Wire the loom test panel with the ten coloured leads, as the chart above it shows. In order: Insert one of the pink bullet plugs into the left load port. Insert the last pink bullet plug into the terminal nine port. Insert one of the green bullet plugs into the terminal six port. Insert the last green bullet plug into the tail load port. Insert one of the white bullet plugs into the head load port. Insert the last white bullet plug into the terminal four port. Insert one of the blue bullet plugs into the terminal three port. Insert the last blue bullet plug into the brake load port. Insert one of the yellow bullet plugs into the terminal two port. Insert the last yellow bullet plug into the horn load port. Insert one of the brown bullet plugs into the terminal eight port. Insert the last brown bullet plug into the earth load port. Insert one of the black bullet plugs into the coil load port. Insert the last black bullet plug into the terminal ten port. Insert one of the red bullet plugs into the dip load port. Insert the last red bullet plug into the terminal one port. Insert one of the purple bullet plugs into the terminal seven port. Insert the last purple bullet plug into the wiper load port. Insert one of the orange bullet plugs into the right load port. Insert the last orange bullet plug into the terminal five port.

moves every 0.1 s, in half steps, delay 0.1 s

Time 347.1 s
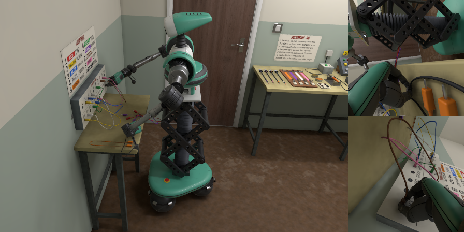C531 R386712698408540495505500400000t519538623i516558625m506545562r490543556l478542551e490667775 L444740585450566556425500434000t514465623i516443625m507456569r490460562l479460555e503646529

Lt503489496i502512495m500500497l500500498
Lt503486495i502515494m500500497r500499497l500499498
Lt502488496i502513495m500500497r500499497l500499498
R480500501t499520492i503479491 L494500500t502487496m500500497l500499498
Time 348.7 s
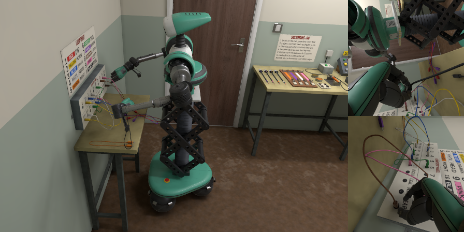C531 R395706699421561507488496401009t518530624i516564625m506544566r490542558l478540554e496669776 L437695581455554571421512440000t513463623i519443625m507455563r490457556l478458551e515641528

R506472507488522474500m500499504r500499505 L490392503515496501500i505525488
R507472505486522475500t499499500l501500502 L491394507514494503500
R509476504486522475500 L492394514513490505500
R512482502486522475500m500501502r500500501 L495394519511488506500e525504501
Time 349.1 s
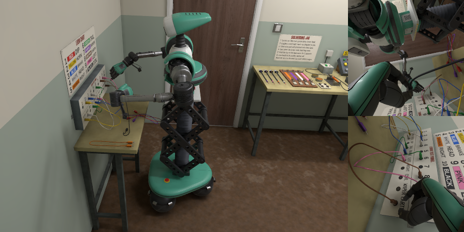C531 R397700701438577513468491406009t515529624i516565625m507542572r490540565l478540558e494669775 L434669582451545575422517440000t517464624i516444625m507455562r490457556l478458551e518640528

R515486501484520475500l500500501 L498396523510484508500e531510503
R518490498484520475500 L500396528510482508500
R519494494484520475500m500501501 L502398533508478507500t503474489
R523500491482518474500l501499501 L503400537505476508500
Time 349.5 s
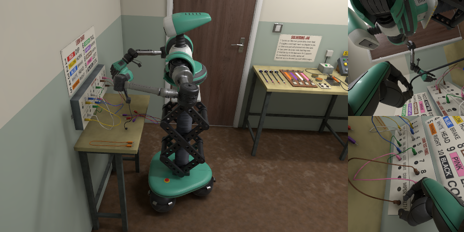C531 R401698701456589512451488414010t515529624i516565625m507543573r490540566l478540559e492670774 L433646587440538571429517431000t517464624i516444625m507455562r490457556l478458551e523641529

R525506490482518474500 L503400542505476510500
R528508489482518474500 L504402545503478510500
R531512486481516476500 L503406553501480509500e494502498
R534516485480516475500 L502412561501486509500e476498495
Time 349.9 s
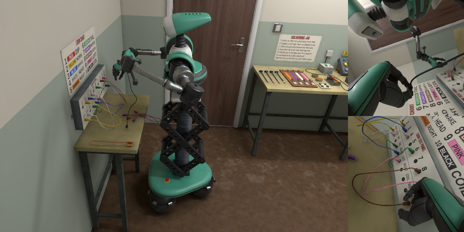C531 R407699698475597505438488423010t515529624i516565625m507544574r490540566l479539559e492671774 L433625596426532559441514420000t517464624i516444625m507455562r490457556l478458551e528640530

R534520485478516474500 L503420572500492506500e453490493
R533520487480516475500 L504430581499498504500t502474489
R533518487479516477500 L503440589497506503500
R532516489477516476500 L503450593496512500500
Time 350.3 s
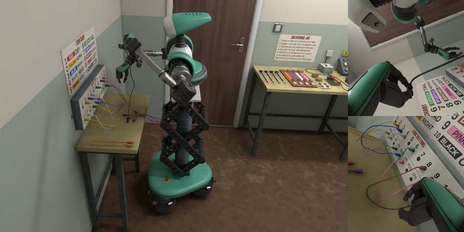C531 R415703694493599491426489433010t515529624i516565625m507544574r490540566l479539559e495672774 L434608612422530555445510417000t517464624i516444625m507455562r490457556l478458551e518638528

R531514492476516478500 L502462597494518498500
R529512496476516478500 L502470601493522497500
R528512500476516480500 L501478603493526497500
R525508503476518480500 L501484605493528497500e392458549
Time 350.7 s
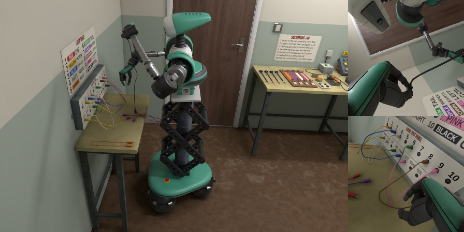C531 R423706692507596474417491445010t515529624i516565625m507544574r490540566l479539559e500671776 L434601634432535564434507425000t516464624i516443625m507455562r490457556l478458551e495631531

R521506506476518480500 L501488605491530496500
R519502512475518482500 L501490603491530496500
R518500513475518482500 L501492599491528496500t501478491i504523490
R518502513475518482500 L501494592492528499500t500486495i503515494
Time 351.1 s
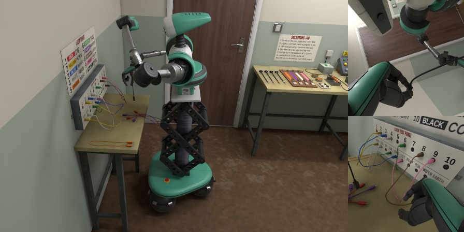C531 R428707693515588455409494458011t515529624i516565625m507544574r490540566l479539559e506666779 L435598657448542575419505441000t516464624i516443625m507455562r490457556l478458551e472623543

R517502513478516485500 L500494584492526499500t500490497i502511496
R513500511483512489500 L499494575494522500500i501512496
R508500507488510493500 L500494566494518500500
R505500504491508496500 L501494560494516500500t501488496
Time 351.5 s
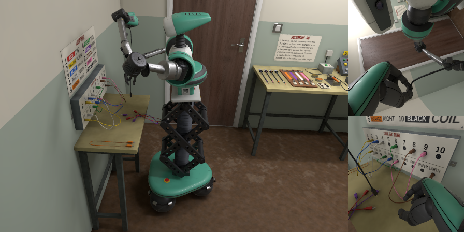C531 R431707695518579441405498469011t515529624i516565625m507544574r490540566l479539559e511659783 L435598675463547580410503457001t515465624i517443625m507455562r490457556l478458551e457617560

L502494552496514500500
L501496543497512501500
R503500499 L500498534498510499500
L500496528498508499500
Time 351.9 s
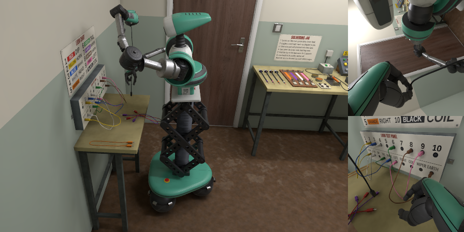C531 R431707696517577438404498472011t515529624i516565625m507544574r490540566l479539559e512656783 L436597686471550582406502466001t515465624i516443626m507455562r490457556l478458551e451614572

L501496520497506501500
L501498513
L502500507500502500500
hold
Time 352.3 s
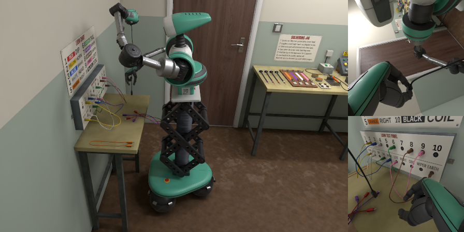C531 R431707696517577438404498472011t515529624i516565625m507544574r490540566l479539559e512655784 L436597690475551582405501470001t515465624i516443626m507455562r490457556l478458551e449612578

hold
hold
L500498500
hold
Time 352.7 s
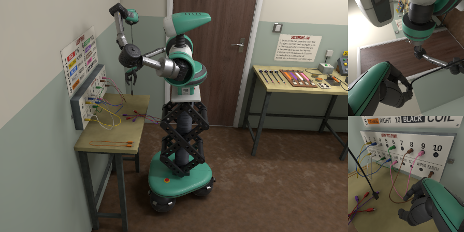C531 R431707696517577438404498472011t515529624i516565625m507544574r490540566l479539559e512656784 L436597690475551582405501470001t515465624i516443626m507455562r490457556l478458551e449613578

hold
Lt502488496
hold
hold
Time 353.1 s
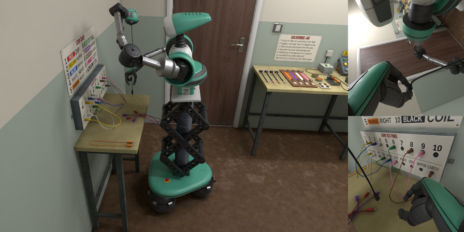C531 R431707696517577438404498472011t515529624i516565625m507544574r490540566l479539559e512656784 L436597690475551582405501470001t515465624i516443626m507455562r490457556l478458551e449612578

hold
hold
hold
hold
